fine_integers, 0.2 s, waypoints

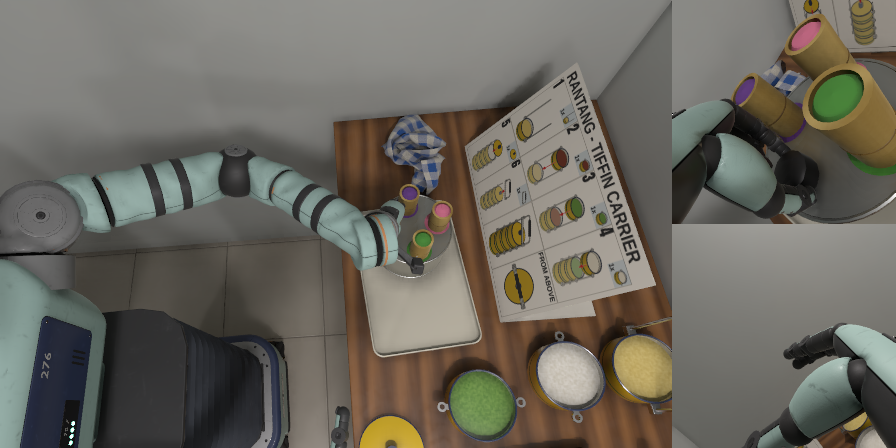R 521 -82 1268, 54 84 10, 84 -55 5, 81, tips 13 -10 103, 18 89 104, 3 90 105. L 590 259 925, 1 0 -100, -41 -91 0, 18, tips 13 -19 105, 12 -62 105, 6 -37 62. Base. Camera 504 -42 1707, -2 39 -92, 99 -9 -7
52063,-8225,126850,-15096,-8710,-17203,8060,1260,-1034,10330,1784,8898,10428,339,8962,10528,58985,25887,92544,-30705,6549,-81,1792,1266,-1894,10480,1233,-6241,10547,565,-3652,6173,0,0,0

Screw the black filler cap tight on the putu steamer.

52108,-8304,126822,-15125,-8684,-17216,8060,1258,-1031,10331,1785,8896,10429,337,8961,10529,58931,25888,92519,-29167,11661,-72,115,1366,-2694,10280,1432,-5141,10347,565,-3652,5873,61,-20,8
